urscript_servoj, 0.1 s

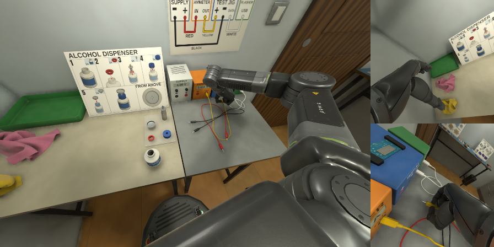R joints 91 56 -100 89 60 -103 141, 494 -449 34, 10 -3 -99, -27 -96 0, 0, tips 18 35 106, 19 55 108, 7 45 63, -10 42 56, -22 42 51. L joints 122 53 -55 77 77 -115 20, 461 384 479, 0 0 -100, -100 0 0, 96, tips 15 12 123, 21 -106 124, 4 -106 125, -13 -107 122, -28 -104 102. Torso joints 252. Base. Head -24 48. Camera 102 -32 513, 55 -27 -79, -40 -92 3
servoj([1.5873, 0.9787, -1.7395, 1.5545, 1.0511, -1.7929, 2.4585]) # right
rq_move(255) # right
set_thumb([0.018, 0.035, 0.106]) # right
set_index([0.019, 0.055, 0.108]) # right
set_middle([0.007, 0.045, 0.063]) # right
set_ring([-0.010, 0.042, 0.056]) # right
set_little([-0.022, 0.042, 0.051]) # right
servoj([2.1233, 0.9175, -0.9604, 1.3397, 1.3462, -2.0012, 0.3441]) # left
rq_move(0) # left
set_thumb([0.015, 0.012, 0.123]) # left
set_index([0.021, -0.106, 0.124]) # left
set_middle([0.004, -0.106, 0.125]) # left
set_ring([-0.013, -0.107, 0.122]) # left
set_little([-0.028, -0.104, 0.102]) # left
set_torso([0.252])
set_base([0.000, 0.000, 0.0000])
set_head([-0.4137, 0.8375])

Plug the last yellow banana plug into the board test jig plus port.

servoj([1.5832, 0.9225, -1.7302, 1.4443, 1.0411, -1.7682, 2.4099]) # right
rq_move(254) # right
set_thumb([0.021, 0.056, 0.092]) # right
set_index([0.024, 0.034, 0.093]) # right
set_middle([0.007, 0.044, 0.063]) # right
set_ring([-0.010, 0.041, 0.057]) # right
servoj([2.1229, 0.9169, -0.9608, 1.3387, 1.3458, -2.0007, 0.3437]) # left
